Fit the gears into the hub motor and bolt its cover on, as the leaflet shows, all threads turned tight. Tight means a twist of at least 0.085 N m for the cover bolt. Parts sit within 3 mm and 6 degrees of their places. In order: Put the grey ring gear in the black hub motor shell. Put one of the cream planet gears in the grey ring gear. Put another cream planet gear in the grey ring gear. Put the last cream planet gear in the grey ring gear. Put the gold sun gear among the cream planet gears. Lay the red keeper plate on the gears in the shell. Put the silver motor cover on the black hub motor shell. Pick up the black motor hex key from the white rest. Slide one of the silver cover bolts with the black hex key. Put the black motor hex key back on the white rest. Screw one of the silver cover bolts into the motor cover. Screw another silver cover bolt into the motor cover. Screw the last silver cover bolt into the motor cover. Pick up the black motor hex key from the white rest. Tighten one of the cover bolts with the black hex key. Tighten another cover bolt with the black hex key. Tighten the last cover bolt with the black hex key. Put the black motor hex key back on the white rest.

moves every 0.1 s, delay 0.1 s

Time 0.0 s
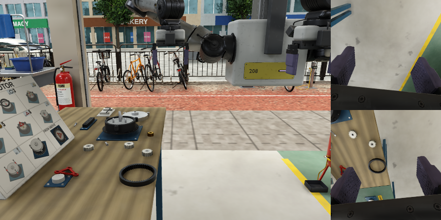C516 R504521471500600500600500496094e473461545 L592522407500600500600500496094e669489432

hold
B500499497
B500498490
B500496480
B500494470
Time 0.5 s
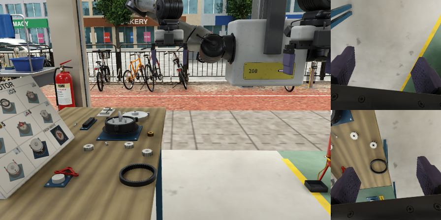C516 R503521472500600500600500494094e472461547 L590522407500600500600500495094e667489431

B500492461
B501490452
B501488444
B501486438
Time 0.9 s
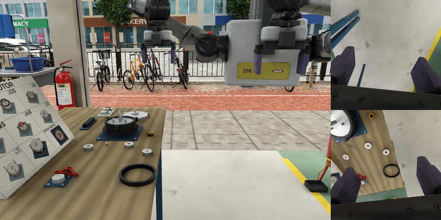C516 R491521487500600500598500481094e471461562 L569522411500600500598500481094e651489425

B503485432
B504484426
B505483423
B506482420
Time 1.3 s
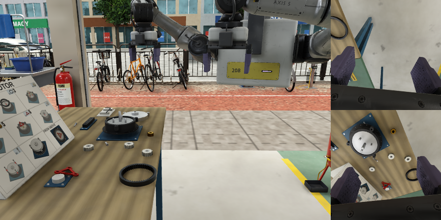C516 R479521509500600500593500463094e473461589 L541522420500600500593500464094e621489418

B507483419
B508484420
B508484422
B509485424
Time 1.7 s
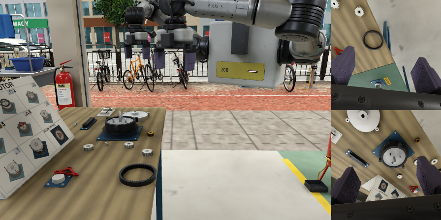C516 R467521543500600500580500440094e482461619 L503522441500600500580500440094e584489417

B510487428
B510489433
B509491440
B508492447
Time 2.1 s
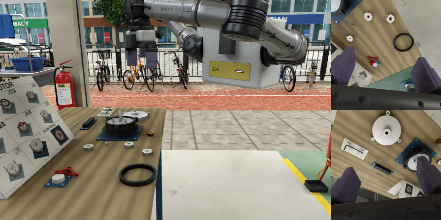C516 R464521569500600500565500424094e495461641 L477522462500600500565500424094e551488422

B507493455
B506495463
B504497473
B502498483
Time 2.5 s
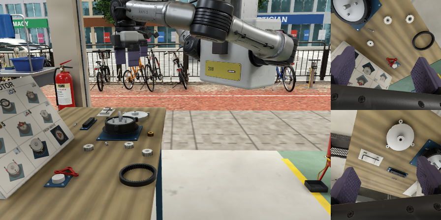C516 R465521585500600500555500416094e507461653 L464522476500600500555500416094e531488428

hold
hold
hold
hold
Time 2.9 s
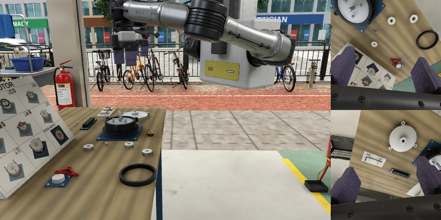C516 R466521587500600500553500415094e509461655 L463522479500600500553500415094e527488429

hold
L502505495500500500460
L505511487500500500460
L510520476500500500460
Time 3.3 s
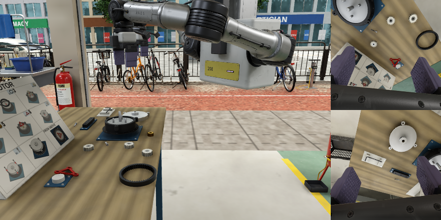C516 R466521587500600500553500415094e509461655 L464523477500600500553500415094e527489428

L514528467
L518535459500500500460
L519539455500500500467
L519540455e530521469
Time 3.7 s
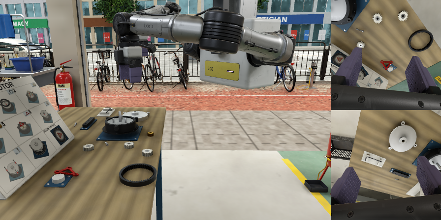C516 R466521587500600500553500415094e509461655 L470536462500600500553500415069e535496417

L519539455e531519472
L520539455e531519475
L520540455
L519539455500499500500
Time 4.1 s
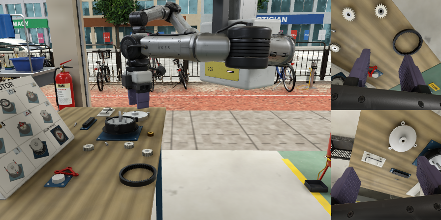C516 R466521587500600500553500415094e509461655 L479554442500600500553500415050e549506404

L519539455
L519539454
L519538456e528515488
L516531464
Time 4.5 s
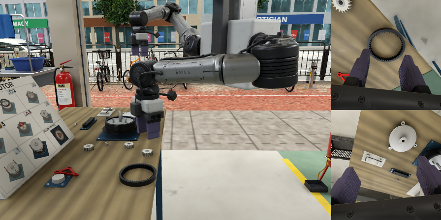C516 R466521587500600500553500415094e509461655 L486569425500600500554500416050e563515396

L511523473
L507515483
L504508491
L501503496
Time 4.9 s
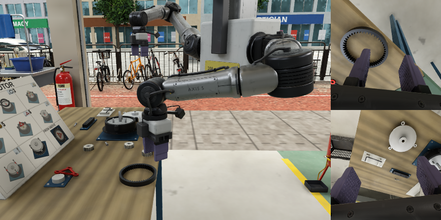C516 R466521587500600500553500415094e509461655 L492580413500600500554500416050e570519394

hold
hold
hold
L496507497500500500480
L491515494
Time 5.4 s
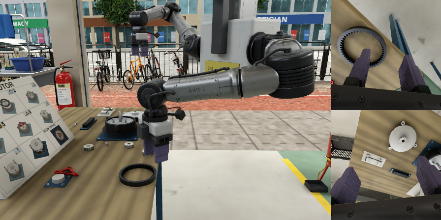C516 R466521587500600500553500415094e509461655 L492581411500600500554500416050e570520394

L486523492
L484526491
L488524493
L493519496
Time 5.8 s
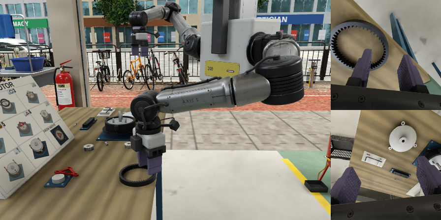C516 R466521587500600500553500415094e509461655 L487590408500600500554500416041e565524396

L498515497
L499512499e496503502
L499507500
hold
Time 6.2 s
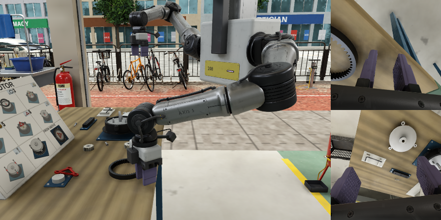C516 R466521587500600500553500415094e509461655 L485597407500600500554500416030e563528398

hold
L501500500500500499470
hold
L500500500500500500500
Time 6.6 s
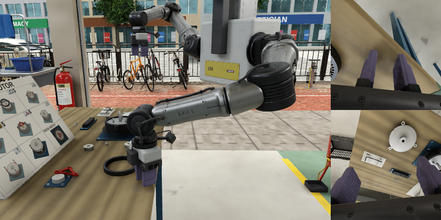C516 R466521587500600500553500415094e509461655 L485597407500600500554500416030e562528398

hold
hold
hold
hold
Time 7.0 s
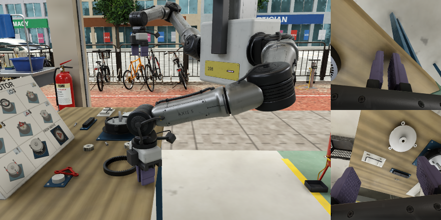C516 R466521587500600500553500415094e509461655 L485597407500600500554500416007e562528398

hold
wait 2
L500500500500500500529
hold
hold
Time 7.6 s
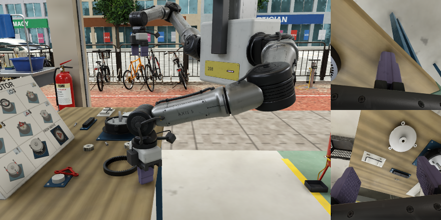C516 R466521587500600500553500415094e509461655 L485597407500600500554500416000e563528398

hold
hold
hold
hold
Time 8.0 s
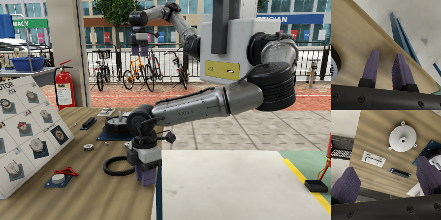C516 R466521587500600500553500415094e509461655 L485597407500600500554500416026e563528398

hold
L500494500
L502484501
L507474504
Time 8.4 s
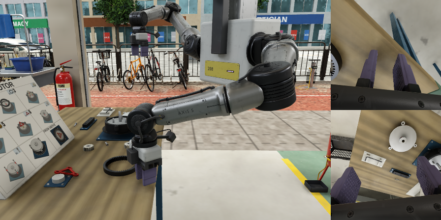C516 R466521587500600500553500415094e509461655 L485596407500600500554500416029e563527398

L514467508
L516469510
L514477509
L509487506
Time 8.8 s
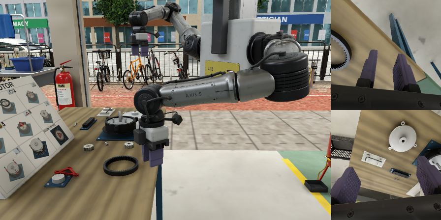C516 R466521587500600500553500415094e509461655 L491583410500600500554500416029e568521395

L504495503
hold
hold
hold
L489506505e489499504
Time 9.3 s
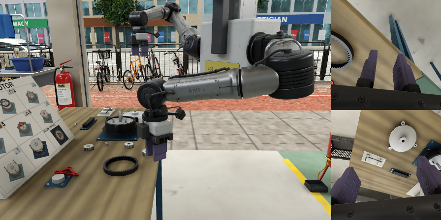C516 R466521587500600500553500415094e509461655 L492580412500600500554500416029e571520394

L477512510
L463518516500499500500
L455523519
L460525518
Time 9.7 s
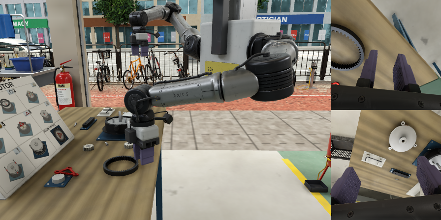C516 R466521587500600500553500415094e509461655 L480587416501600500555500416029e561522398

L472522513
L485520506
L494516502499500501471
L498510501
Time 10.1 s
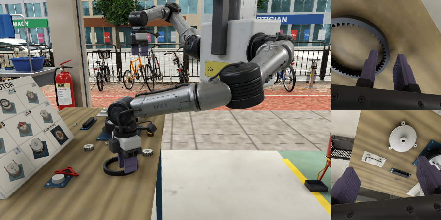C516 R466521587500600500553500415094e509461655 L470596421501600500555500416029e548529407

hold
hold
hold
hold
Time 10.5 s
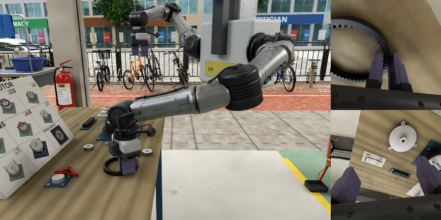C516 R466521587500600500553500415094e509461655 L469597421500600499555500416013e547530407

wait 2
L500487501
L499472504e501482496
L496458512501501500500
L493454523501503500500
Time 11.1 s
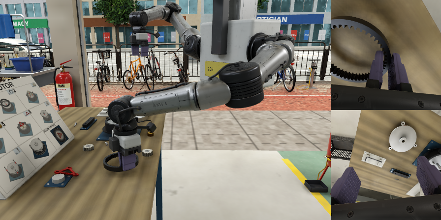C516 R466521587500600500553500415094e509461655 L470592422500600499555499416013e547527407

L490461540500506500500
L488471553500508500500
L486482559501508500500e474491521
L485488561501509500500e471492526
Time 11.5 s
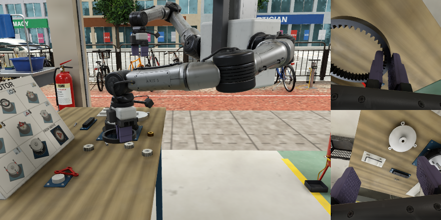C516 R466521587500600500553500415094e509461655 L466576438500600499548499412013e542519410

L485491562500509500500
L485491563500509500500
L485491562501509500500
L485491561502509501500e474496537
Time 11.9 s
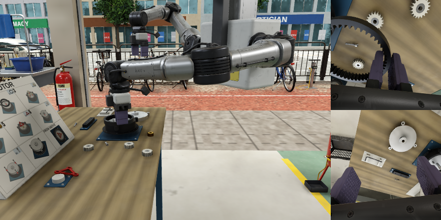C516 R466521587500600500553500415094e509461655 L459571465501600499536499407013e528517423

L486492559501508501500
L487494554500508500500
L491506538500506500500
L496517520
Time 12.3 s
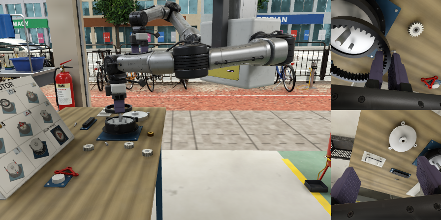C516 R466521587500600500553500415094e509461655 L453568490501600499523499403013e517516441

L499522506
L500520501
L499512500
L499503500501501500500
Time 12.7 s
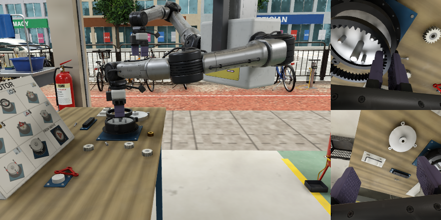C516 R466521587500600500553500415094e509461655 L452577496500600499521499402013e515521446

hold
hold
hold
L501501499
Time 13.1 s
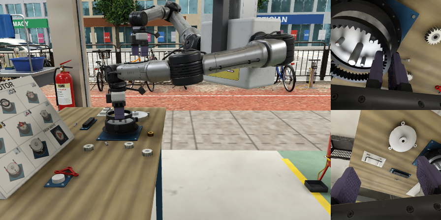C516 R466521587500600500553500415094e509461655 L452578496500600500520500402013e515522446

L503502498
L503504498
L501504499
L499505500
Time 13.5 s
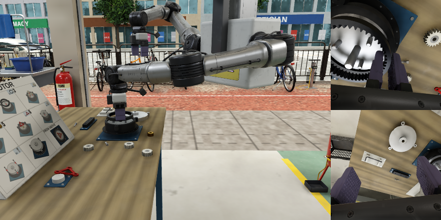C516 R466521587500600500553500415094e509461655 L453579495500600500521500402013e516523445

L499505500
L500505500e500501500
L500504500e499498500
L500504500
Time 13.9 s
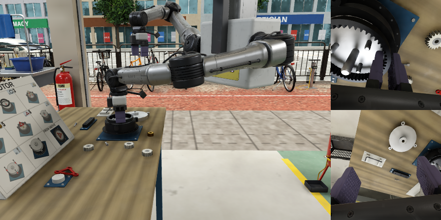C516 R466521587500600500553500415094e509461655 L453582495501600500520500402013e516524445

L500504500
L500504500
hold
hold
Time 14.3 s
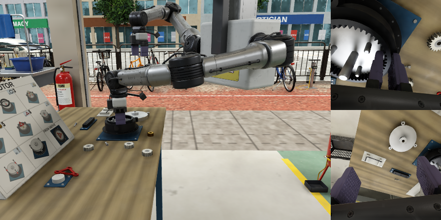C516 R466521587500600500553500415094e509461655 L453584495500600500521500402013e516524445

hold
L500500500500500500510
L500500500500500500509
hold
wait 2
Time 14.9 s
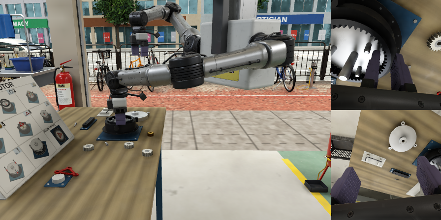C516 R466521587500600500553500415094e509461655 L453584495500600500521500402022e516524445

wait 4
R499501501499499500500
R497502503498498500500
R495504505497496500500
R493506507496494500500
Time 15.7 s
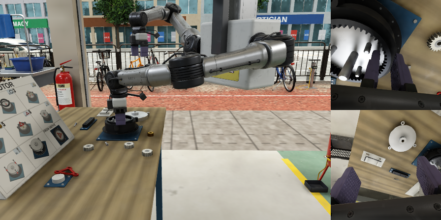C516 R465522588500600498554499416094e510463656 L453584495500600500521500402022e516524445

R491509509495493500500
R490512510495491500500e499524514
R489515509494488501500e497530515
R488518507493486501500e496533514
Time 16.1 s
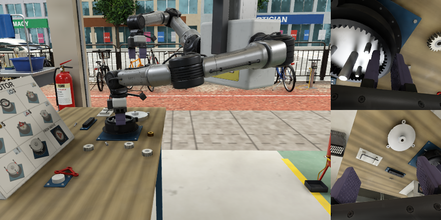C516 R462525591501600491563493423094e510471661 L453584495500600500521500402022e516524445

R486521506493484501500e494534511
R486523503493482502500e491536509
R486525499493481503500e488537506
R485526495494479503500e484535502
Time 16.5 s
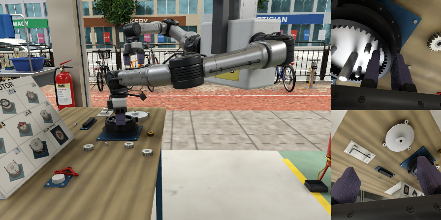C516 R456534594502598481580486441094e507486666 L453584495500600500521500402022e516524445

R485527491495477503500e481534499
R486526488496477504500e480530496
R487525486497476505500e479528494
R487522485497477505500e478524491
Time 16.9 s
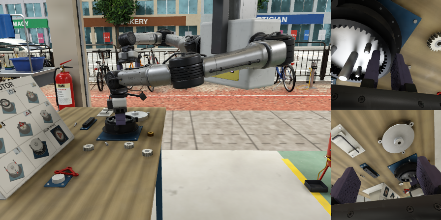C516 R450546590506596474595487472094e499500665 L453584495500600500521500402022e516524445

R488519484498478505500e478517489
R489518484500479505500e479512489
R490514485500480505500e480509489
R491511487500483504500e484507490
